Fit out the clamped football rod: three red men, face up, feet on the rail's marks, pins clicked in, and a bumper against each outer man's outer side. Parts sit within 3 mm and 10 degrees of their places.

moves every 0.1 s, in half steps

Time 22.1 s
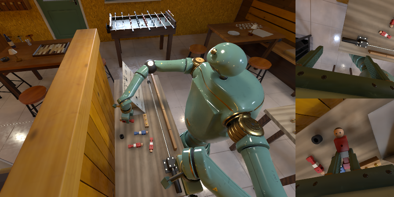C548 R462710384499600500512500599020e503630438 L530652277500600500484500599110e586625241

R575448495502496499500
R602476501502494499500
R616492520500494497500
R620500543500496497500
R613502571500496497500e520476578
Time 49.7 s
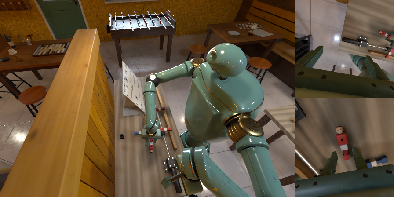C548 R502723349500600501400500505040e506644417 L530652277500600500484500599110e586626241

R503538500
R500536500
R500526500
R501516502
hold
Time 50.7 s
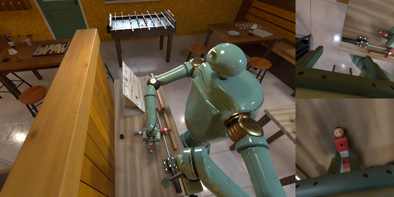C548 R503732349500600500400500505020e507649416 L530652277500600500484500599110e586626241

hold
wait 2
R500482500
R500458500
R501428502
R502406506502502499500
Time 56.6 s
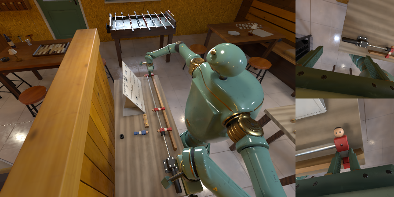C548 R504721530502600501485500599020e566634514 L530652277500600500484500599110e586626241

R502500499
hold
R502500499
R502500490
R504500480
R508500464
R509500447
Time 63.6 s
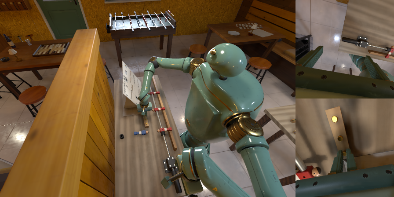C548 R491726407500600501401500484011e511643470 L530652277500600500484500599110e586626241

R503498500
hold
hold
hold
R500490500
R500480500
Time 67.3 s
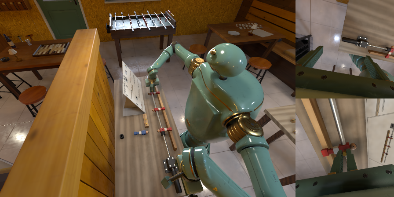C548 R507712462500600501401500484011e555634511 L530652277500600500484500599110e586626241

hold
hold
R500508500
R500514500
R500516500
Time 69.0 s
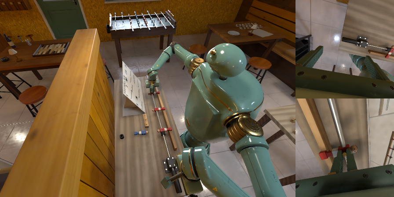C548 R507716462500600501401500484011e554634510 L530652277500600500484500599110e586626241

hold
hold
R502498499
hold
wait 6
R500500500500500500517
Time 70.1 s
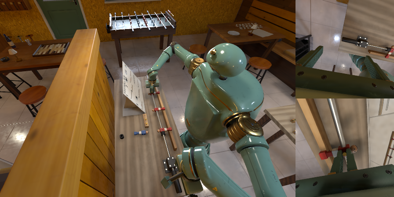C548 R507716462500600501401500484011e554634510 L530652277500600500484500599110e586626241

hold
hold
hold
R500496500500500500504
R502480499
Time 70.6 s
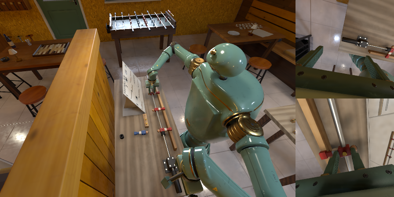C548 R507715462500600501401500484032e554634510 L530652277500600500484500599110e586626241

R500468494
R496476477
R491488457499500498500
R485494428
R479498404
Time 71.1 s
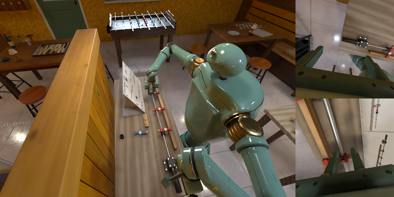C548 R505711450500600500401500484032e546634507 L530651277500600500484500599110e586626241

R475500384
R473498375e393498421
R473498372
R473498372
R475500378
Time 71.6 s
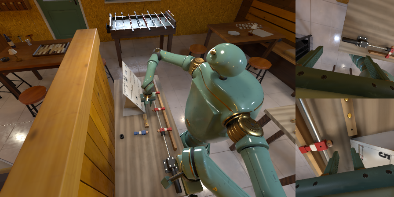C548 R497711415501600501401501484032e518634484 L530652277500600500484500599110e586626241

R476504388
R480518411
R487532437
R491534465
R494528487
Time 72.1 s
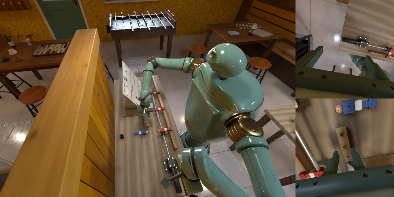C548 R493718397501600500401501484032e508640464 L530652277500600500484500599110e586626241

R499516498
hold
hold
R500500500500498500494
R500504500
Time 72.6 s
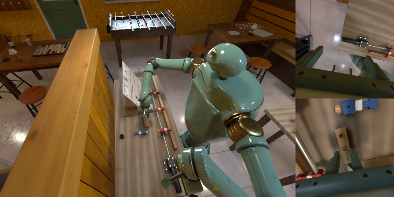C548 R493719396500600500401500483026e508641463 L530652277500600500484500599110e586626241

R500512500
R500522500
R500528500
R501524502498500501500
R501516502
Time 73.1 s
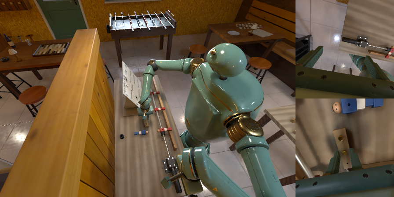C548 R493725396500600500401500483026e508644463 L530652277500600500484500599110e586626241

R501508502
R500502500
hold
R500498500500500500474
hold
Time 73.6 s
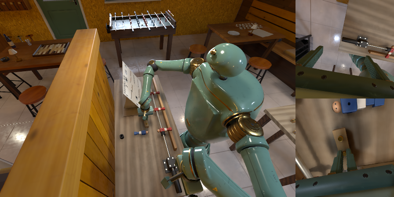C548 R493726396500600500401500484011e508645463 L530652277500600500484500599110e586626241

hold
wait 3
R501490502
R501478502
R500460500
R502444499
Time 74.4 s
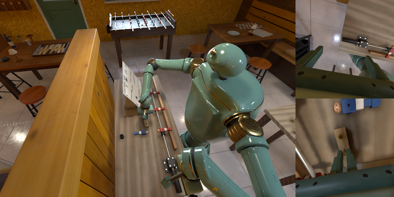C548 R493722397500600499401500484011e508642464 L530652277500600500484500599110e586626241

R503436500
R507438505
R520452517
R535466531
R555482548
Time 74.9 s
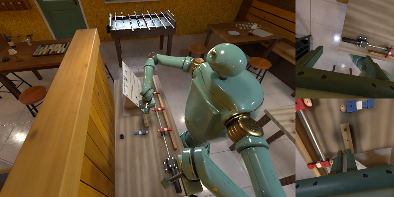C548 R497706400500600499401499484011e510634469 L530652277500600500484500599110e586626241

R573494561
R574502563
R564506555
R543514537
R523518520
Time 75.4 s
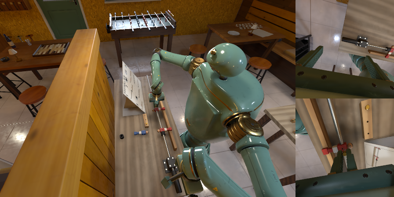C548 R514707414500600499401500484011e519634485 L530651277500600500484500599110e586626241

R509512508
hold
hold
hold
R501502502
R501504502
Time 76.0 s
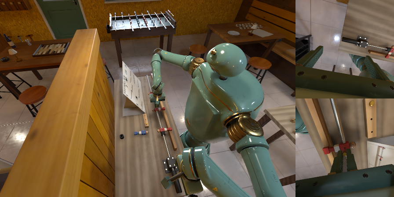C548 R515709415500600499401500484011e520635485 L530652277500600500484500599110e586626241

R502506499
R502508499
R500508500
R500508500
R500510500
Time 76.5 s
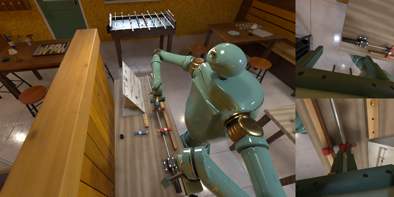C548 R515711415500600499401500484011e519636485 L530652277500600500484500599110e586626241

R500508500
R500504500
hold
hold
R501508502
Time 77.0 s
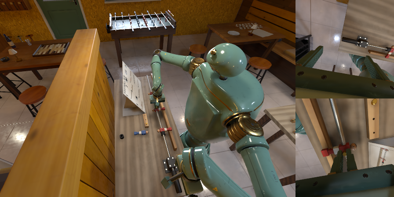C548 R515712415500600499401500484011e519637485 L530652277500600500484500599110e586626241

R501514502
R501516502
R501516502
R501518502
R501520502
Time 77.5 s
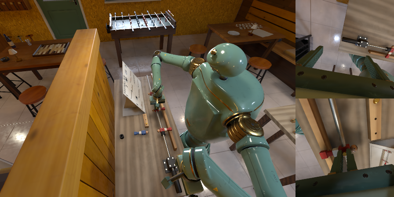C548 R515716415500600499401500483011e519639485 L530652277500600500484500599110e586626241

R501516502
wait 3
R501506502
R501502502
R501498502
R501494502
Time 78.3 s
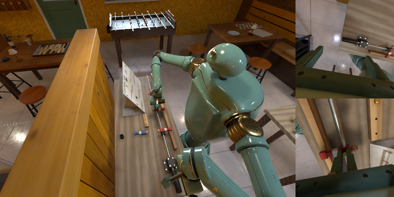C548 R515716415500600499401500483011e519639484 L530652277500600500484500599110e586626241

hold
R501492502
hold
hold
R501500502500500500500
hold
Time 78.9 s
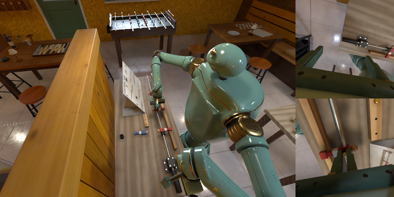C548 R515716415500600499401500483011e519639485 L530652277500600500484500599110e586626241

hold
hold
R500500500500500500500
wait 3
R500500500500500500517
hold
hold
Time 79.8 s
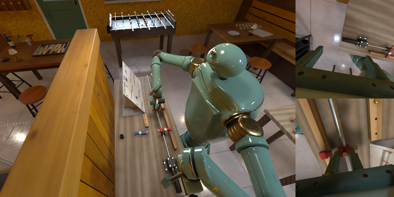C548 R515716415500600499401500484028e519639485 L530652277500600500484500599110e586626241

hold
R501498502500500500504
R501488502
R500474500501500502500
R494472490
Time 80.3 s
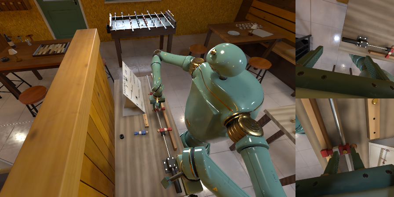C548 R515713415500600499401499484032e519638485 L530652277500600500484500599110e586626241

R483482475
R468492454
R452496433502500499500
R443498420
R440500414
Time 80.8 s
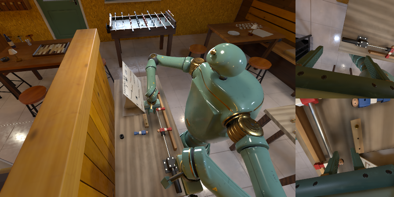C548 R503711398501600501401501484032e510637470 L530652277500600500484500599110e586626241

R446512423
R457528442
R474534464
R488532484
R496522495
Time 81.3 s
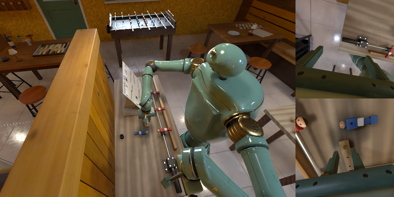C548 R494718387501600501401501484032e505642455 L530652277500600500484500599110e586626241

hold
hold
hold
hold
R500506500500502500494
R502514499
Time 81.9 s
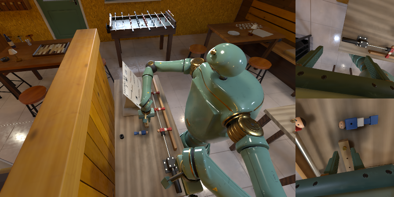C548 R494719387500600500401500484030e505643455 L530652277500600500484500599110e586626241

R502522499
R500528500498500501500
R501526502
R501516502
R500506500
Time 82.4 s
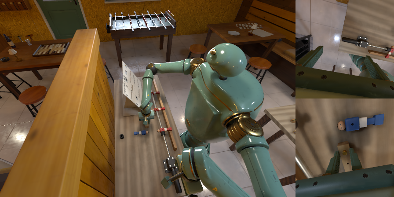C548 R494726387500600500401500484026e506647454 L530652277500600500484500599110e586626241

hold
R502500499
R502500499500500500474
hold
hold
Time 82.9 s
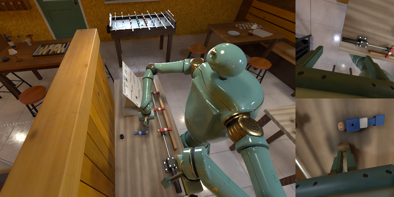C548 R494726387500600500401500484011e506647454 L530652277500600500484500599110e586626241

hold
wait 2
R501490502
R501480502
R501466502
R501452502
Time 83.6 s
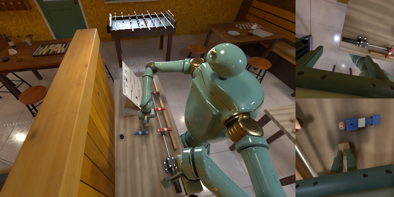C548 R494720387500600500401500484011e506644455 L530652277500600500484500599110e586626241

R500442500
R502440499
R513448494
R527460485
R546474470
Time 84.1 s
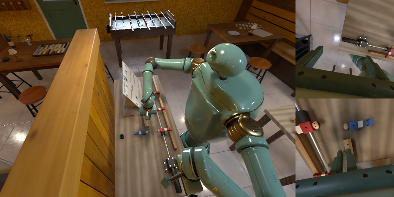C548 R498707384500600500401500485011e505636455 L530652277500600500484500599110e586626241

R564488460
R577496451
R581500447
R574502454
R561506463
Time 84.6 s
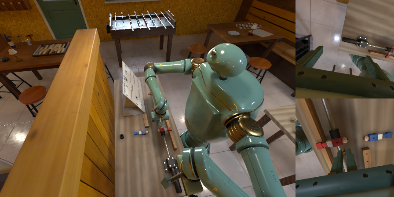C548 R518706371499600500401499485011e503638442 L530652277500600500484500599110e586626241

R540512476
R522516489
R510510496
hold
hold
R500502500
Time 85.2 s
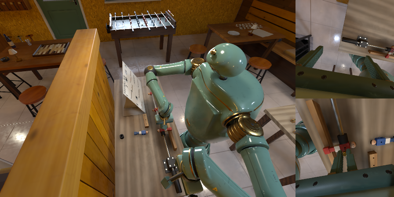C548 R523709369500600500401500484011e503640437 L530652277500600500484500599110e586626241

R499506498
R499508498
R500508500
R500508500
R500508500
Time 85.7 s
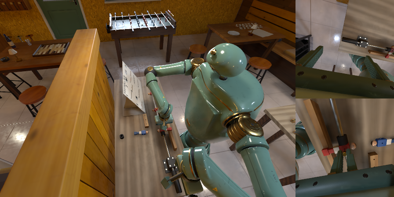C548 R523711368500600500401500484011e503642437 L530652277500600500484500599110e586626241

R500510500
R501508502
R501504502
hold
hold
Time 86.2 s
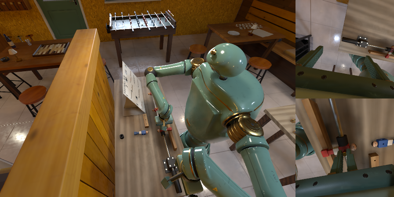C548 R523713368500600499401500484011e503643437 L530652277500600500484500599110e586626241

R500508500
R500514500
R500518500
R500518500
R500518500
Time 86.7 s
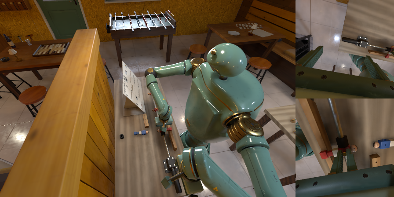C548 R523716368500600500401500485011e504644436 L530652277500600500484500599110e586626241

R500520500
hold
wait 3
R500508500
R500504500
R500500500
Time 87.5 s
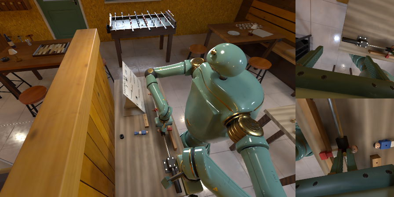C548 R523716368500600500401500485011e504645436 L530652277500600500484500599110e586626241

R500496500
hold
hold
R501500502
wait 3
R500500500500500500517
hold
